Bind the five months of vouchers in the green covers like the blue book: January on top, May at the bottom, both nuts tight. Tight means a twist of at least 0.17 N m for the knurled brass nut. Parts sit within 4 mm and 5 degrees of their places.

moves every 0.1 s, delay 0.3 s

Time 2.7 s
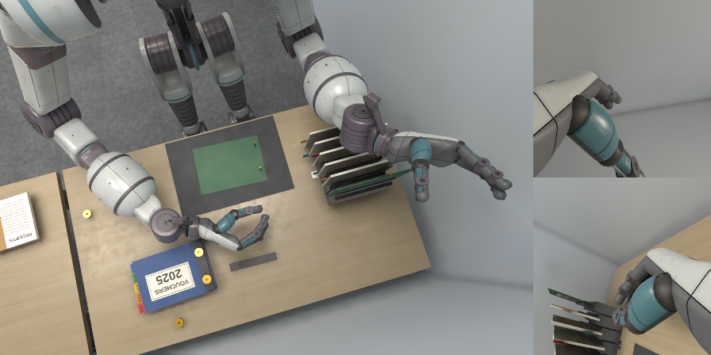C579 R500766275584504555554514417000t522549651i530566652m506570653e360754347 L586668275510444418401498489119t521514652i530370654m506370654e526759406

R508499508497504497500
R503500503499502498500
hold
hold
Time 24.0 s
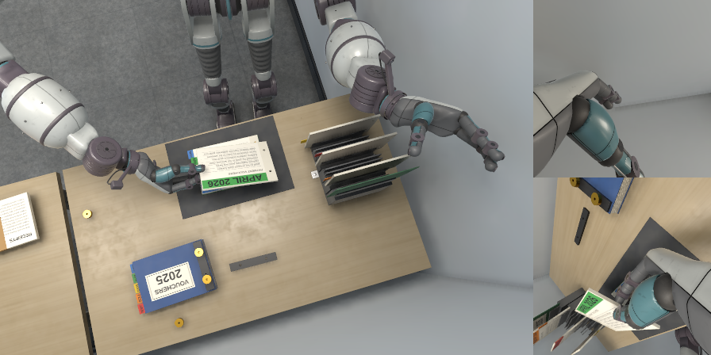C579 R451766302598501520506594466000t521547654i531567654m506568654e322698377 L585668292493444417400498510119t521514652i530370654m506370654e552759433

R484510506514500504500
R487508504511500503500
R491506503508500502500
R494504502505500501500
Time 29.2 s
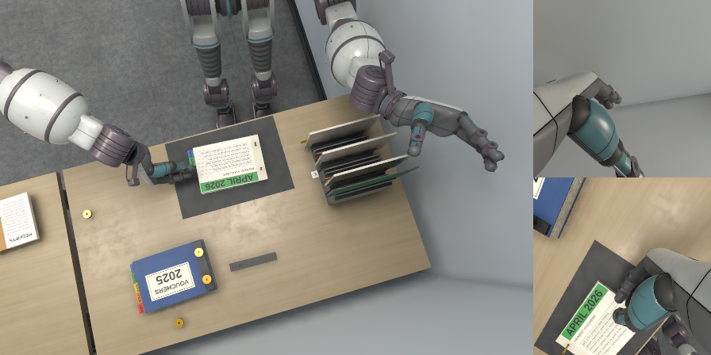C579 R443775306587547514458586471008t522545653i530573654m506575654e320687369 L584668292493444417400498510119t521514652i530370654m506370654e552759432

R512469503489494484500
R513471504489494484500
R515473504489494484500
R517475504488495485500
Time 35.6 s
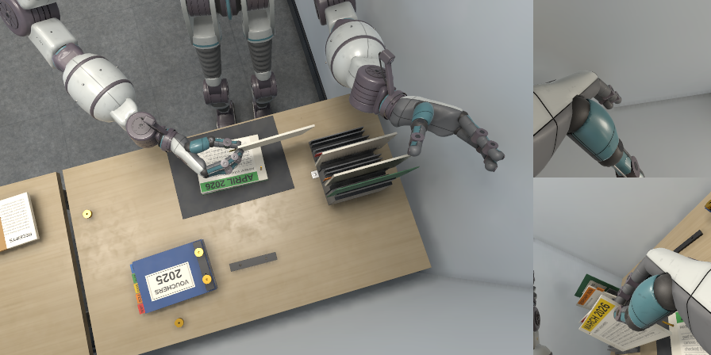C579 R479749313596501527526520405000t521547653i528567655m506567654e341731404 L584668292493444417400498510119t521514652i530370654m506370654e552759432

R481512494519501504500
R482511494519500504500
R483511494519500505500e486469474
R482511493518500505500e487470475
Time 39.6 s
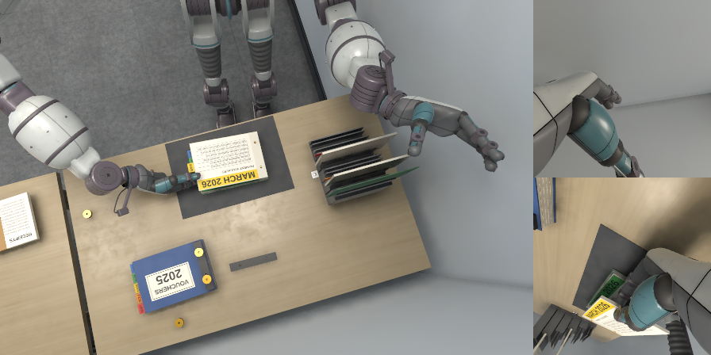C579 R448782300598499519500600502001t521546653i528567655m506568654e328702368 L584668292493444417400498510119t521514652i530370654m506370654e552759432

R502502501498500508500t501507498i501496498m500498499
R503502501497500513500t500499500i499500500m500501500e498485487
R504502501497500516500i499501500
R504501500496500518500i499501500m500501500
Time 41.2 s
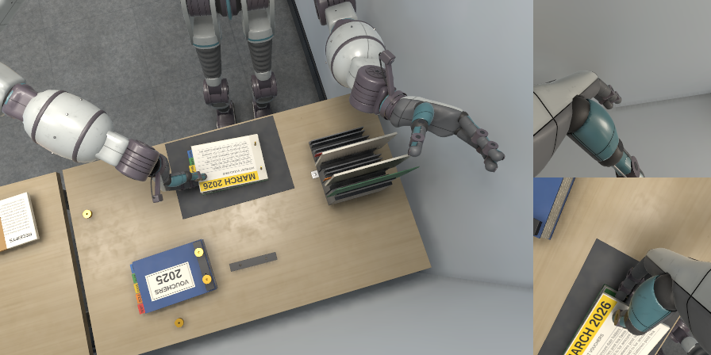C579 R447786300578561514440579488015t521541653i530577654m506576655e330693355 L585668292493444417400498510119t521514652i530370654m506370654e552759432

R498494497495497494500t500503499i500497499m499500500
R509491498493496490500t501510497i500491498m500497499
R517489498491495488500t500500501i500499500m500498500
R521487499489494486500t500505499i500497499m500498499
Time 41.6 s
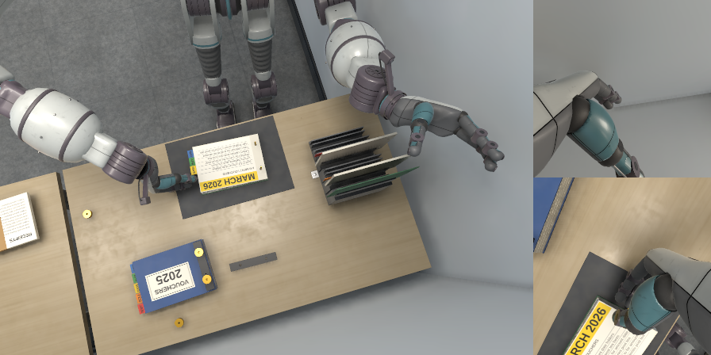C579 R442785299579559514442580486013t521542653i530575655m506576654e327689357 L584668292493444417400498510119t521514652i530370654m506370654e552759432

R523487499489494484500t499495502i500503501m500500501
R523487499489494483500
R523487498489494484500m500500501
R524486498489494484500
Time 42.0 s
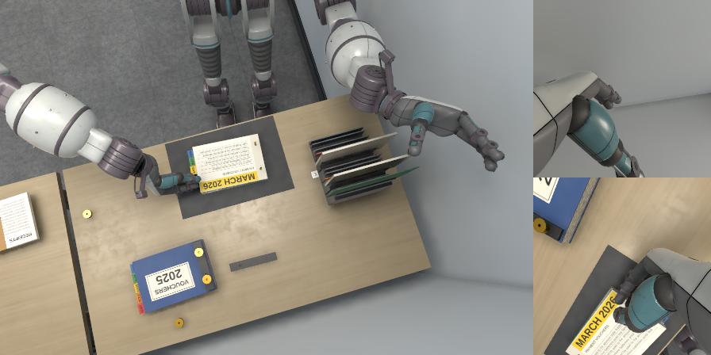C579 R449780298587547513458586470005t522547652i530570654m506573654e325690360 L585668292493444417400498510119t521514652i530370654m506370654e552759432

R525486498489495484500
R526487498488495484500
R527487498487494484500
R529488498487494485500e511514496
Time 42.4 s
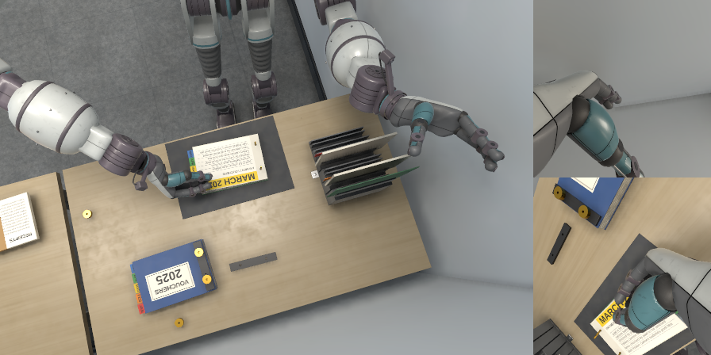C579 R458774297594531515478587456010t521543653i530573654m506573655e325691362 L584668292493444417400498510119t521514652i530370654m506370654e552759432

R532488497487495486500
R534487496486495487500
R536489498485496487500
R539488497484497488500
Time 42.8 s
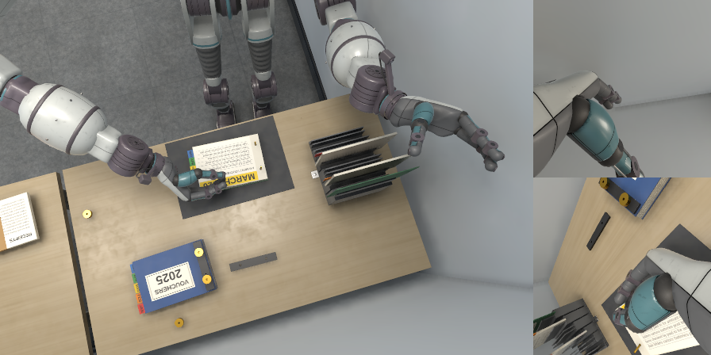C579 R469768296597514520501580440010t521543653i530573654m506573655e328697361 L584668292493444417400498510119t521514652i530370654m506370654e552759432

R541488497483497490500
R544488496482498491500
R547490496481499493500
R549491497481500494500
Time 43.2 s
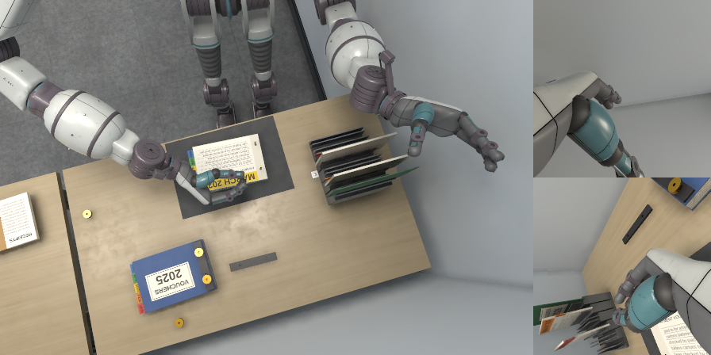C579 R484763295597502525518564425010t521543653i530573654m506573655e337711364 L584668292493444417400498510119t521514652i530370654m506370654e552759433

R550490496480501494500e547541510
R550492497481501495500e552542514
R549491497481501495500e557541517
R545491497482501495500
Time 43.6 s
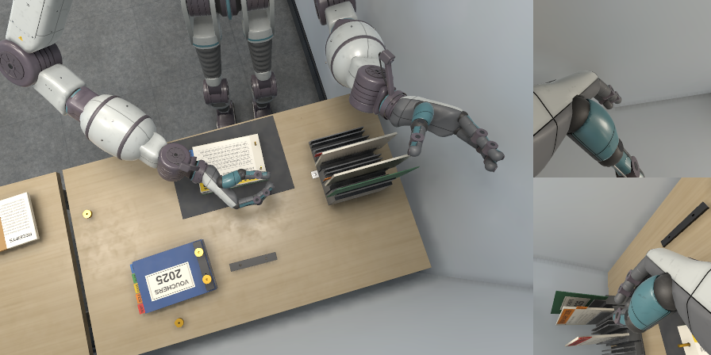C579 R503758293596499528526540412010t521543653i530573654m506573655e353730368 L584668292493444417400498510119t521514652i530370654m506370654e552759432

R539493497484501496500
R529496498489501497500
R520497499493501498500
R509499500496500499500
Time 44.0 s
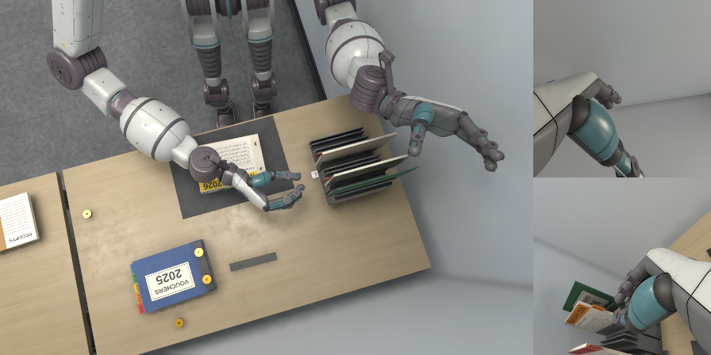C579 R523755292596500528528513405010t521543653i530573654m506573655e376746374 L585668292493444417400498510119t521514652i530370654m506370654e552759432

hold
R499500499
hold
R502500500
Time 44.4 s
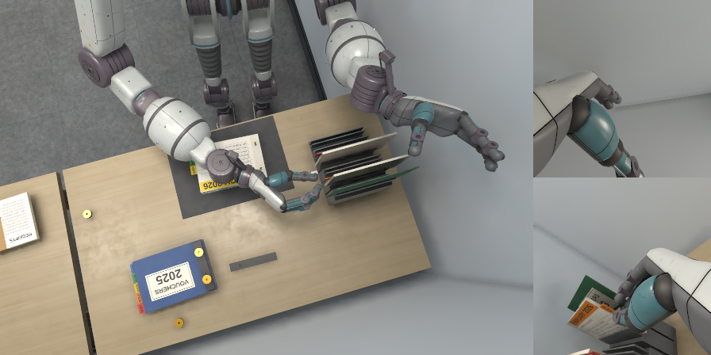C579 R532753291596501528528500404010t521543653i530573654m506573655e390753379 L585668292493444417400498510119t521514652i530370654m506370654e552759432

R509500503
R517499505
R520499505
R518499504
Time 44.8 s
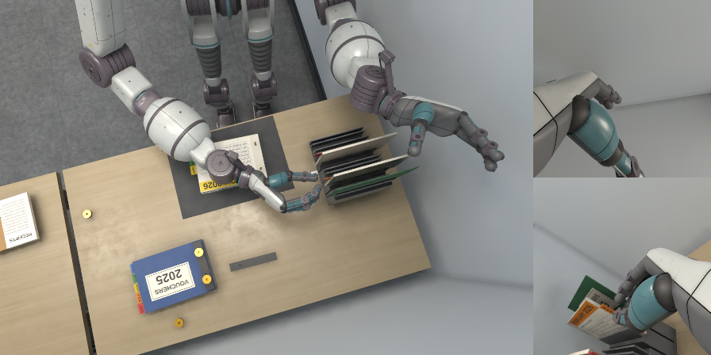C579 R532753291596501528528500404010t521543653i530573654m506573655e391753379 L584668292493444417400498510119t521514652i530370654m506370654e552759432

R515501504
R513500504500501500500t500503500i500499500m500498500
R509500502t500506500i500496500m500495500
Rm500495500
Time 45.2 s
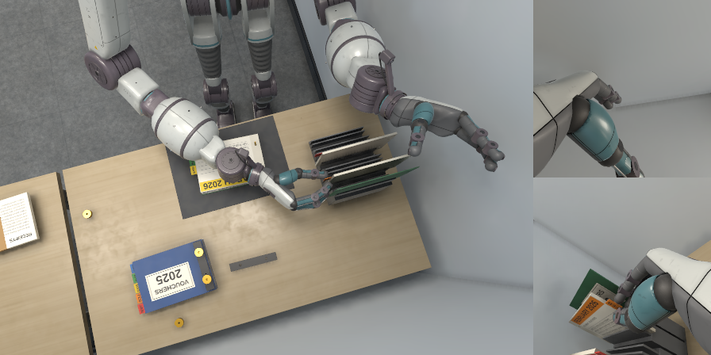C579 R540753293596501528528500404010t521543653i530573654m506573655e395753377 L585668292493444417400498510119t521514652i530370654m506370654e552759432

Rt500506500i500496500m500495500
Rt501506498i500498499m500498499
Rt502515494i500492496m500496497
Rt503524490i499486494m501493495
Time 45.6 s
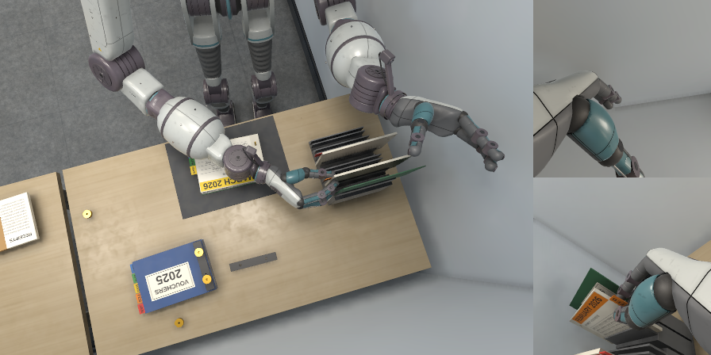C579 R543753294596501527527500404004t521546654i530570655m506570655e396754377 L585668292493444417400498510119t521514652i530370654m506370654e552759432

R498500499t503525490i499484494m501491496
R491499497
R482498494e487496500
R475496492m500492496
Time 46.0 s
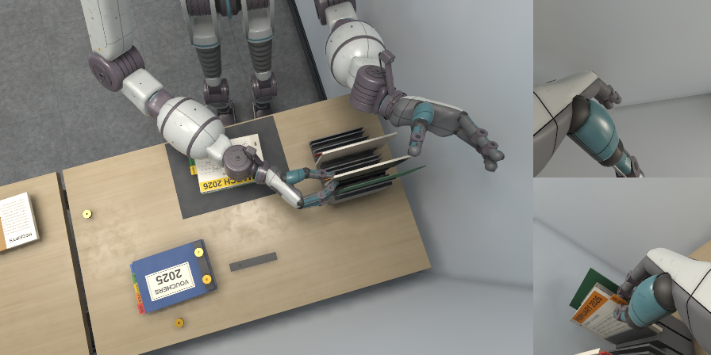C579 R543753294596501527527500404001t521548653i530570654m506569654e396754377 L585668292493444417400498510119t521514652i530370654m506370654e552759432

R470492491
R465488491
R460482489
R456478487
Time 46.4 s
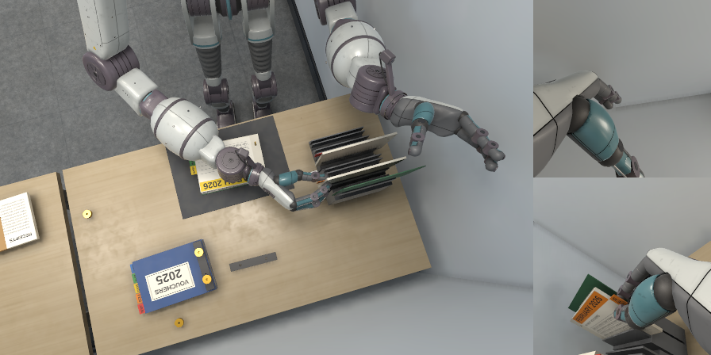C579 R535752291596501527527500404000t521548653i529569654m506569654e390752377 L585668292493444418400498510119t521514652i530370654m506370654e552759433

R453477486e464485497
R451477486
R451478486502499500500
R451484490506499501500
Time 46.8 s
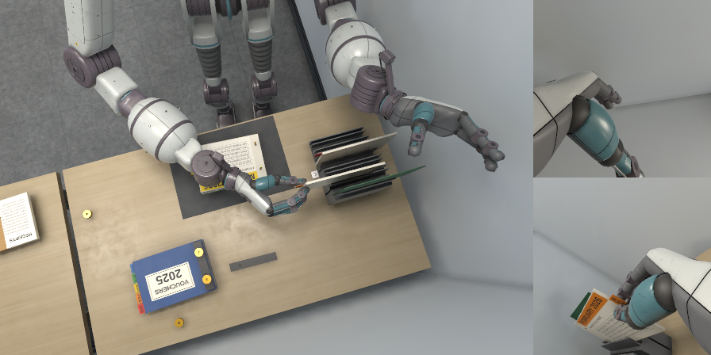C579 R521746287596501526526500404000t521548653i529569654m506568654e379748377 L585668292493444417400498510119t521514652i530370654m506370654e552759432

R451490494510500502500
R457501501514500503500e455469500
R465509506517500503500e457466496
R473514509519500504500e462466494
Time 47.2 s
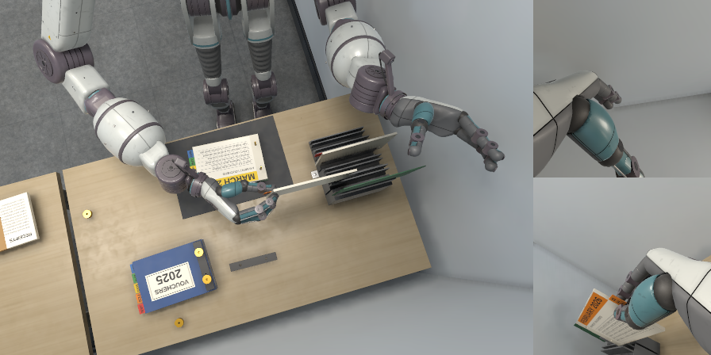C579 R500737282596502527527503404000t521548653i529569654m506568654e363740376 L585668292493444417400498510119t521514652i530370654m506370654e552759432

R477517509519501504500e467466493
R479516510519501504500e471466492
R478517511519500505500e474467493
R477518511519500505500e477470494
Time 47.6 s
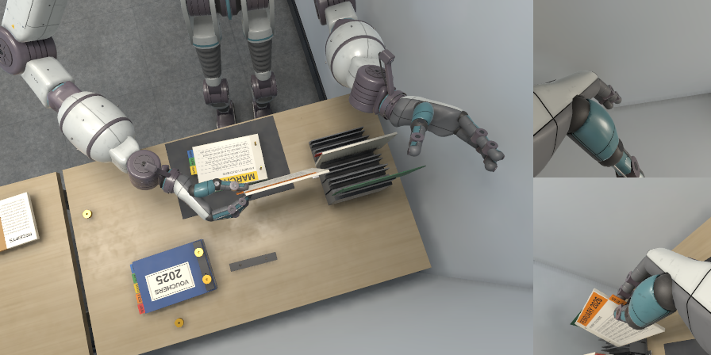C579 R483741284597500526525530408000t521548653i529569654m506568654e342722374 L584668292493444417400498510119t521514652i530370654m506370654e552759432

R477516509518500505500
R477517510519500505500
R477516510519500505500
R477516510519501505500
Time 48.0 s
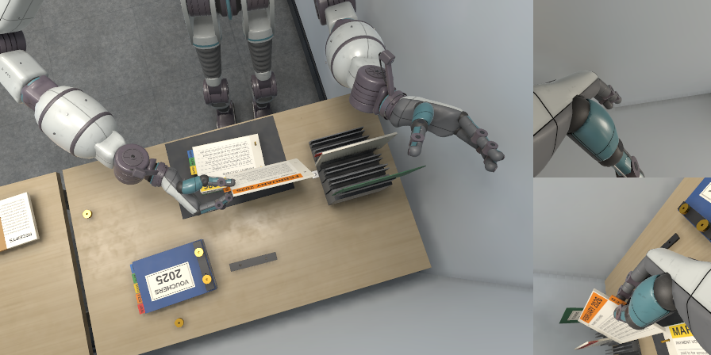C579 R476747288597499525521552417000t521548653i529569654m506568654e334712372 L584668292493444417400498510119t521514652i530370654m506370654e552759432

R478516510518501505500
R478517510518500505500
R478517510519500505500t502525490m501494498
R478516510519500505500
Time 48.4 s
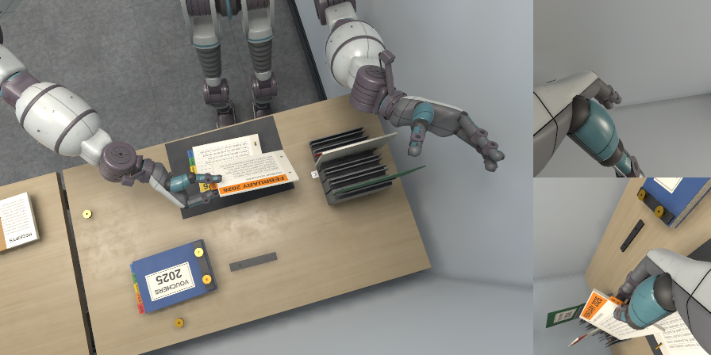C579 R466754292597499523516574434000t521548653i529569654m506568654e327702371 L585668292493444417400498510119t521514652i530370654m506370654e552759432

R477516510519500504500
R477517510518500504500
R478517510518500505500
R479516509518500505500
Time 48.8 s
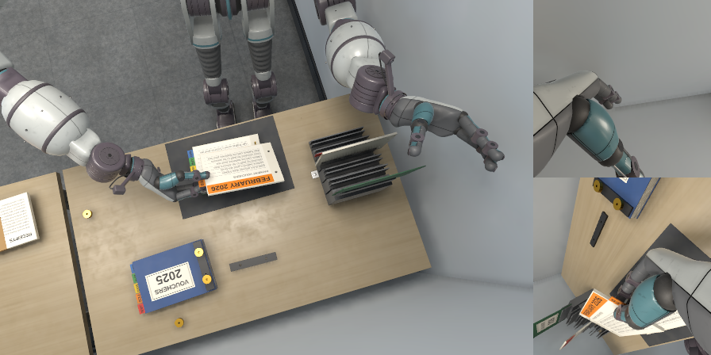C579 R456761296598500521509591459000t521548653i529569654m506569654e323695371 L585668292493444417400498510119t521514652i530370654m506370654e552759432

R481515509517500504500
R484513508514500503500
R487510506511500503500
R490507505508500502500
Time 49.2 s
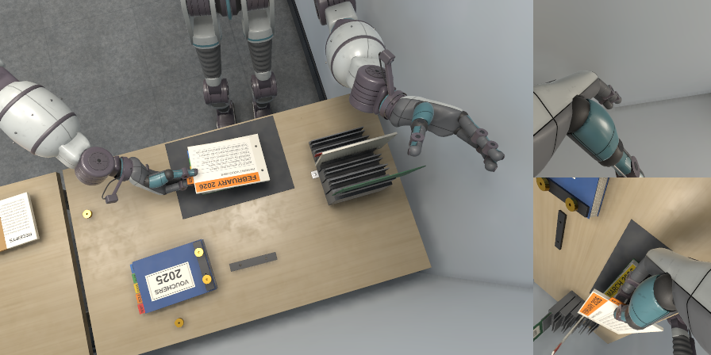C579 R446768301598500520503599484000t521548653i529569654m506569654e321693371 L584668292493444417400498510119t521514652i530370654m506370654e552759432

R493505503506500501500
hold
hold
hold
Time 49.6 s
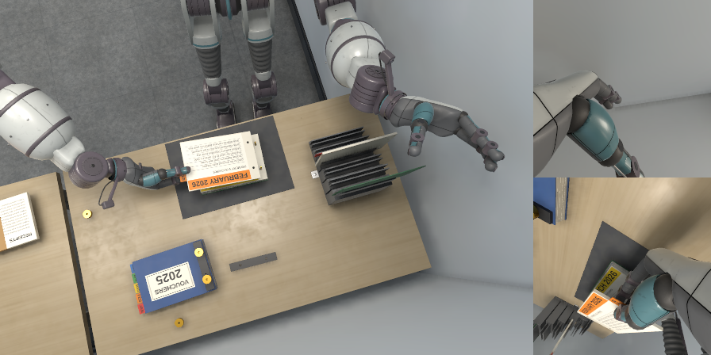C579 R442772303598501520500600498000t521548653i529569654m506569654e321692371 L584668292493444417400498510119t521514652i530370654m506370654e552759432

hold
R505502502
R510505502500499499500e504504495
R514507503499499499500
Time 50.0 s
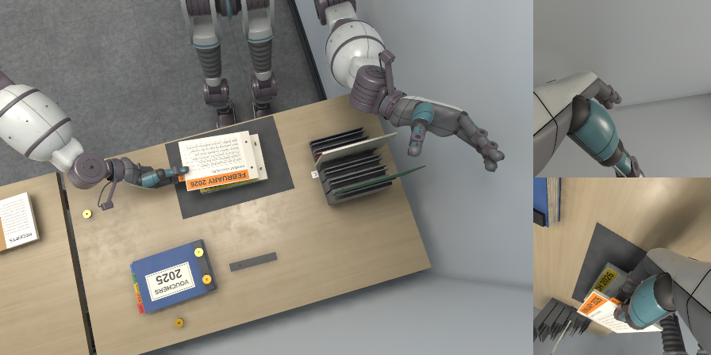C579 R441773303598501520499600500000t521548653i529569654m506569654e321692371 L585668292493444417400498510119t521514652i530370654m506370654e552759432

R514506502
R511505503
R508504502
R504503501
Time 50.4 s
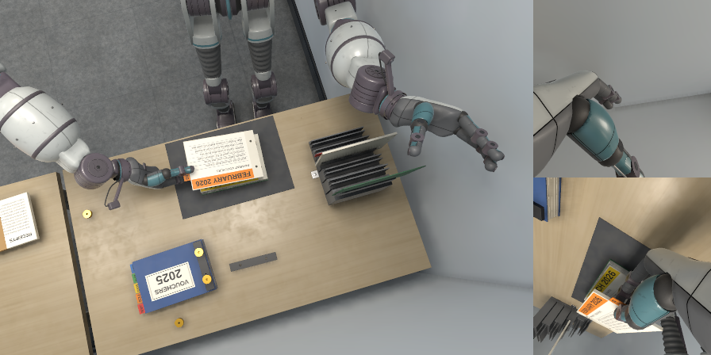C579 R446775304598501521500600499000t521548653i529569654m506569654e323694369 L585668292493444417400498510119t521514652i530370654m506370654e552759432

R502504500
R500504499
R500505500
R499504500
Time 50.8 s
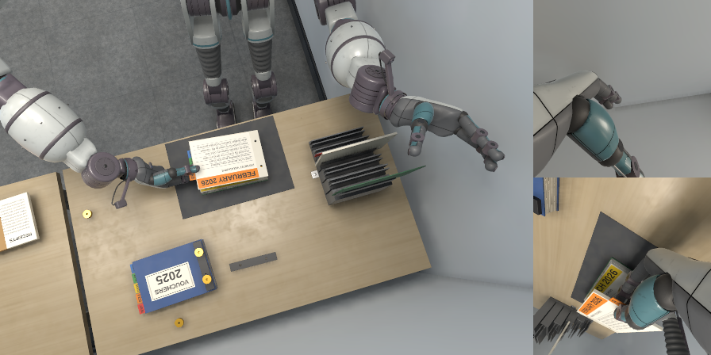C579 R448776305598501521500600499000t521548653i529569654m506569654e324696368 L584668292493444417400498510119t521514652i530370654m506370654e552759432

R500504500500500500500
R500504500499500501500
R500504500
R500502500
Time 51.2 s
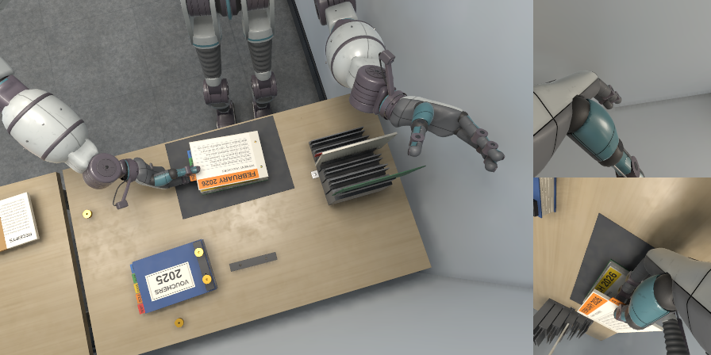C579 R448778304598501521500600499000t521548653i529569654m506569654e325697368 L585668292493444417400498510119t521514652i530370654m506370654e552759432

R500501500
hold
hold
R501500501499500504500t501513496i500492497m500496498
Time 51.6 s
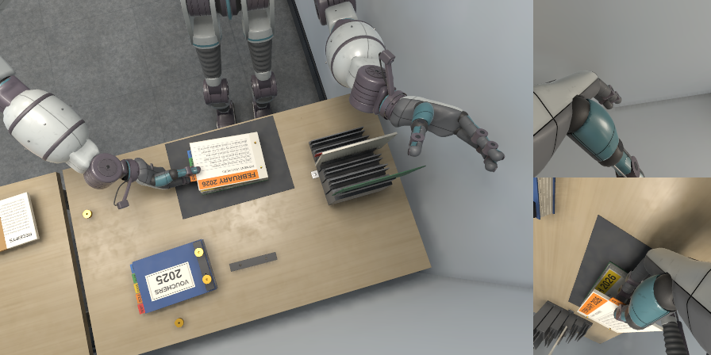C579 R448780304598502521498600498000t521548653i529569654m506569654e325697368 L585668292493444417400498510119t521514652i530370654m506370654e552759432

R503500501498500508500t501500500i500499500m500499500
R504500501497500512500t500499500i500501500m500501500
R505501501497500515500
R504501501496500518500t500500499i500501500m500502500
R505501501496500519500i500501500
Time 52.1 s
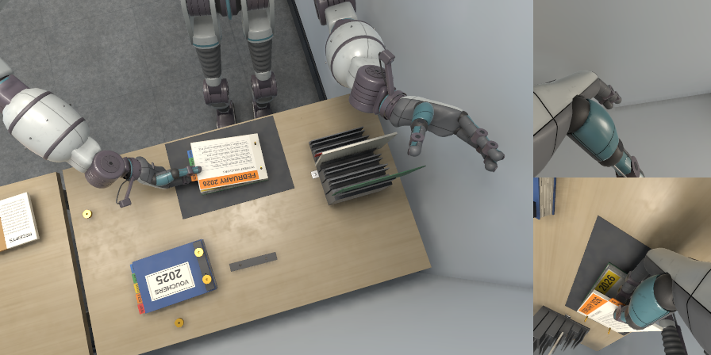C579 R449780305597512520488599496003t521545654i530569654m506569655e325695366 L584668292493444417400498510119t521514652i530370654m506370654e552759432

R504501501496500519500t500495500i500505500m500505500
R505502501495500519500t500495500i500506500
R504502500495500519500i500506500
R503501500496500517500i500504500
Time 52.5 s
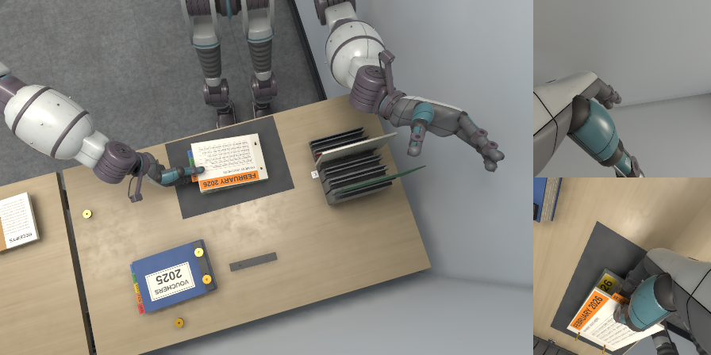C579 R450782305591537519464593491007t521545653i530572655m506572655e326691360 L584668292493444417400498510119t521514652i530370654m506370654e552759432

R500500499497500513500i500501500e508500487
R495500499498500509500i500499500
R489500498i500497500
R484500497
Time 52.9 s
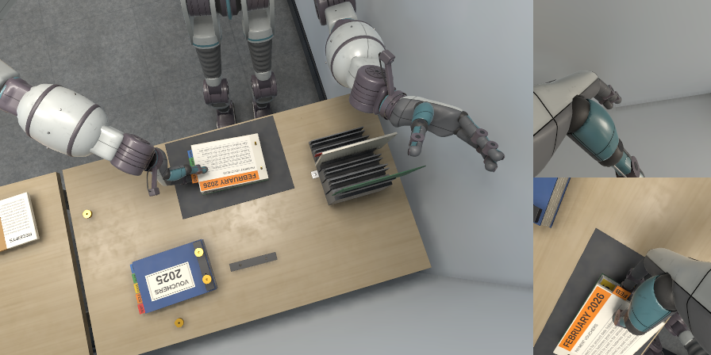C579 R450784305580558516444581486016t521541653i530578655m506576655e329692355 L585668292493444417400498510119t521514652i530370654m506370654e552759432

R481499495
R482498496t500501500m500497499
R488494497498499498500t500502500i500498500m500499500
R494489498496498495500t501509498i500493498m500497499
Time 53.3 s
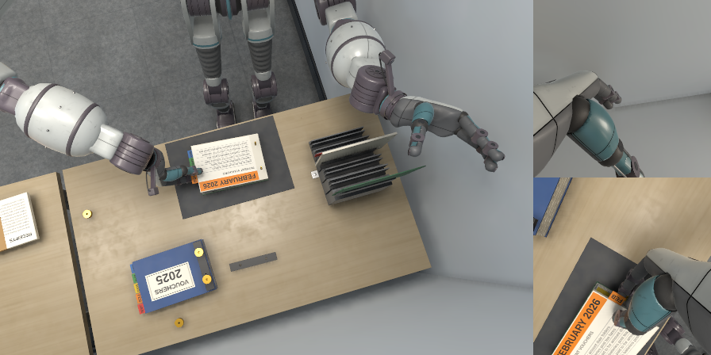C579 R445784304577561515440579485015t521541653i530576655m506576655e328690355 L585668292493444417400498510119t521514652i530370654m506370654e552759432

R501482500494497491500t501510497i500493498m500497499
R507476501492495488500t501509497i500494498m500496499
R511471501491494486500t500496501i500503501m500501500
R512469501490494485500t500501500i500499500m500499500
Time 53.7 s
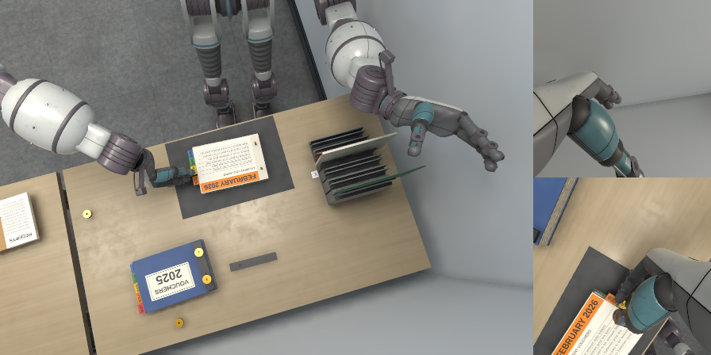C579 R441780303580558515444581481007t522546652i530572654m506574654e325686359 L585668292493444417400498510119t521514652i530370654m506370654e552759432

R512469501490495485500t501508498i500494498m500497499
R512468501489495484500
R513468501489494484500t499492503i500505502m500502501e491487509
R513469501489494484500t499490503
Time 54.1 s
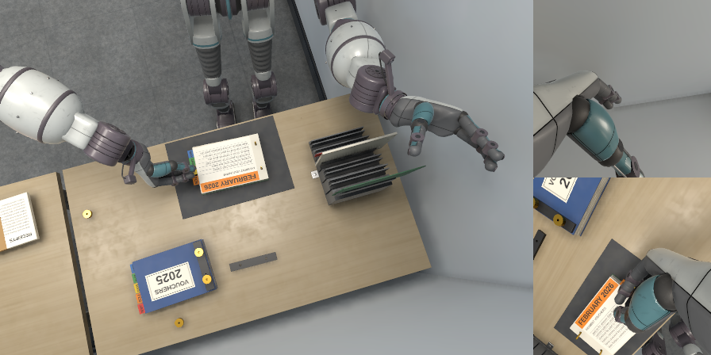C579 R447766303589542515465587464000t522551651i530568653m506571653e318681366 L584668292493444417400498510119t521514652i530370654m506370654e552759432

R515471500489494484500
R517473501489494485500
R519475501489495485500
R522478501488495485500
